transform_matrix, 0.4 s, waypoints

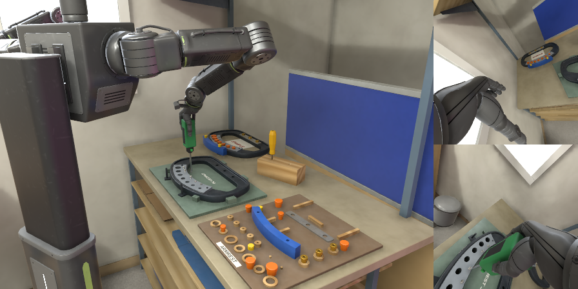R 428 -47 235, 3 0 -100, 50 87 1, 36, tips 12 11 105, 16 60 105, 3 60 105, -11 59 102, -23 53 92. L 383 402 488, 0 0 -100, -100 0 0, 81, tips 13 10 103, 18 -89 104, 3 -90 105, -11 -90 102, -24 -88 86. Base. Camera -530 -805 609, 79 52 -33, 54 -84 -2
right matrix: -0.865 0.501 0.032 0.428 0.501 0.865 -0.002 -0.047 -0.029 0.014 -0.999 0.235; gripper: 0.036; thumb: 0.012 0.011 0.105; index: 0.016 0.060 0.105; middle: 0.003 0.060 0.105; ring: -0.011 0.059 0.102; little: -0.023 0.053 0.092
left matrix: 0.001 -1.000 0.005 0.383 -1.000 -0.001 -0.003 0.402 0.003 -0.005 -1.000 0.488; gripper: 0.081; thumb: 0.013 0.010 0.103; index: 0.018 -0.089 0.104; middle: 0.003 -0.090 0.105; ring: -0.011 -0.090 0.102; little: -0.024 -0.088 0.086
base: 0.000 0.000 0.000

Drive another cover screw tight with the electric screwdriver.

right matrix: -0.865 0.501 0.033 0.424 0.501 0.865 -0.003 -0.045 -0.030 0.014 -0.999 0.225; gripper: 0.021; thumb: 0.014 0.052 0.090; index: 0.017 0.037 0.098; middle: 0.004 0.047 0.101; ring: -0.010 0.054 0.100
left matrix: 0.000 -1.000 0.005 0.383 -1.000 0.000 -0.003 0.401 0.003 -0.005 -1.000 0.488
